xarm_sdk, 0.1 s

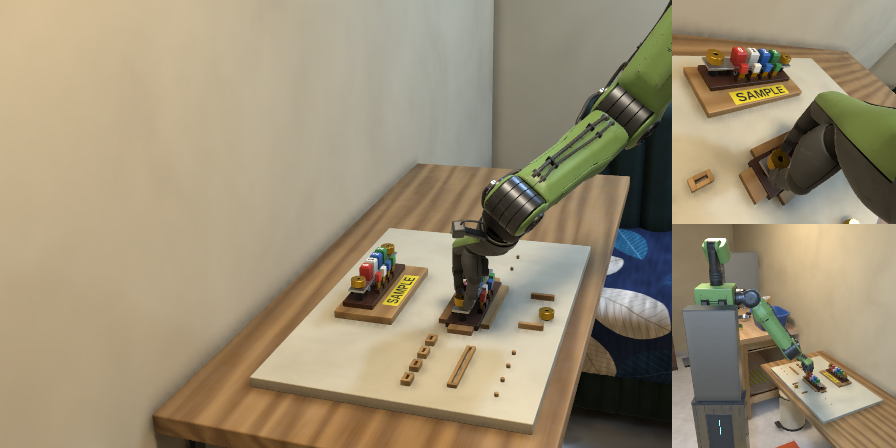R 273 -493 891, 7 -9 -99, -50 -87 4, 10, tips 15 29 124, 15 63 126, 7 45 63, -10 43 56. Base. Camera 1256 348 1491, -61 -71 -34, -75 66 -5
arm.set_servo_cartesian([273.4, -492.6, 890.7, 177.7, -6.1, -29.5])
arm.set_gripper_position(90)
arm.move_thumb(15.1, 29.1, 124.3)
arm.move_index(15.1, 63.4, 125.6)
arm.move_middle(6.7, 45.0, 63.1)
arm.move_ring(-10.2, 43.0, 55.9)
base.move(0.0, 0.0, 0.0)

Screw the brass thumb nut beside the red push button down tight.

arm.set_servo_cartesian([273.8, -492.4, 891.2, 177.5, -6.2, -29.5])
arm.set_gripper_position(0)
arm.move_thumb(15.7, 31.0, 124.2)
arm.move_index(15.1, 61.4, 125.6)
arm.move_middle(6.6, 45.1, 63.2)
arm.move_ring(-10.1, 42.7, 56.2)
base.move(-0.1, 0.0, 0.0)
